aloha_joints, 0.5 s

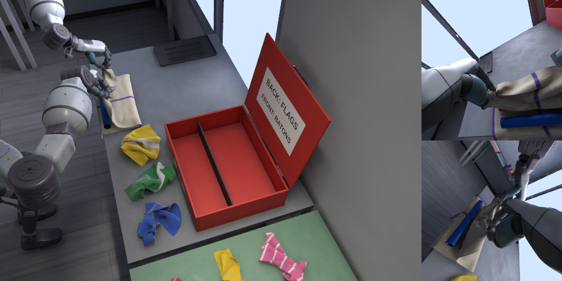R joints 116 54 -92 129 72 -45 -17, 606 -37 172, 41 2 -91, -1 100 2, 0, tips 23 54 150, 30 72 154, 6 68 152. L joints 139 50 -122 136 41 -81 110, 625 167 153, 13 4 -99, -96 -24 -14, 0, tips 21 -53 151, 28 -71 155, 6 -66 153. Torso joints 405. Base. Camera 671 -1238 1254, 20 59 -78, 95 -32 0
[2.423, 0.870, -2.133, 2.381, 0.714, -1.412, 1.919, 0.00, 0.021, -0.053, 0.151, 0.028, -0.071, 0.155, 0.006, -0.066, 0.153, 2.019, 0.938, -1.601, 2.253, 1.260, -0.784, -0.303, 0.00, 0.023, 0.054, 0.150, 0.030, 0.072, 0.154, 0.006, 0.068, 0.152, 0.405, 0.000, 0.000, 0.000]

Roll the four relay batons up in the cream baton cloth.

[2.424, 0.870, -2.133, 2.382, 0.713, -1.413, 1.919, 0.00, 0.025, -0.077, 0.141, 0.029, -0.050, 0.146, 0.006, -0.060, 0.149, 2.019, 0.937, -1.600, 2.254, 1.258, -0.784, -0.301, 0.00, 0.025, 0.074, 0.141, 0.029, 0.054, 0.147, 0.007, 0.063, 0.150, 0.405, 0.000, 0.000, 0.000]
